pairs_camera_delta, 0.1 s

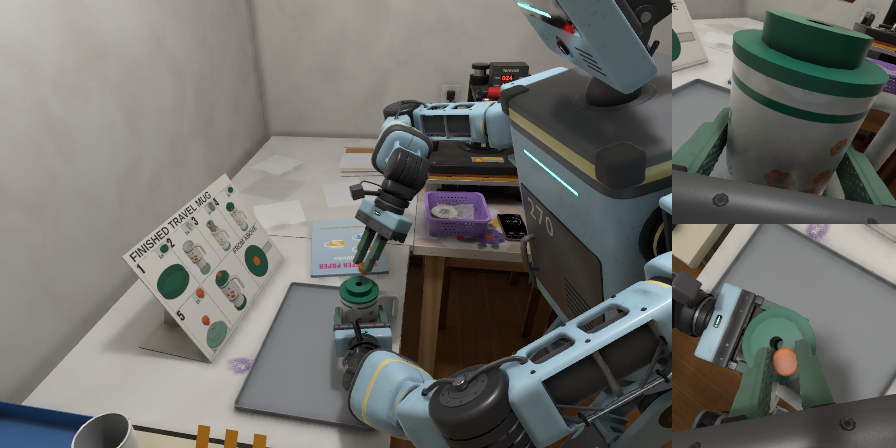R 57 79 920, -40 90 19, -57 -40 72, 21. L 51 194 973, -2 -37 93, 100 -5 1, 82. Base. Camera 755, -4 -86 -51

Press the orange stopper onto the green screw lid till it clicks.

R: position x=-1 y=+0 z=+0 rotation rx=+0.0 ry=+0.1 rz=+0.0 grip=-21 | L: position x=+0 y=+3 z=+1 rotation rx=-0.3 ry=-0.1 rz=-0.1 grip=-10 | base forward=+0 left=+0 turn_left=+0.0
